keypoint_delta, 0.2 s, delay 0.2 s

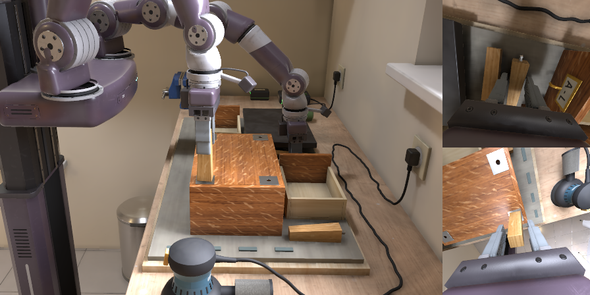R -29 353 854, 1 100 -1, -12 -1 -99, 47. L 216 526 1163, 7 100 0, 1 0 -100, 38. Base. Camera 589, 0 39 92, 100 -1 0

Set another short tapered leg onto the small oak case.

R500500500 L500515500502499499502499499 B500500500
